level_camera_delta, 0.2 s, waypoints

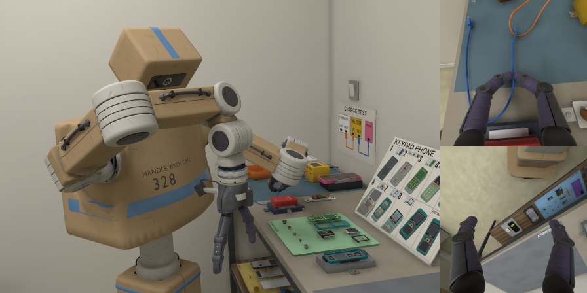R 11 394 829, 0 100 0, 51 0 86, 126, tips 0 -74 146, 0 74 147. L 203 542 1680, -9 71 70, 99 0 13, 0, tips 0 7 148, 0 -8 148. Base. Camera 581, -1 21 98, 100 5 0

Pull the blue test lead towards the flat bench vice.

R500500500i500500500 L503502480496501500500t500481490i500525487 B500500500
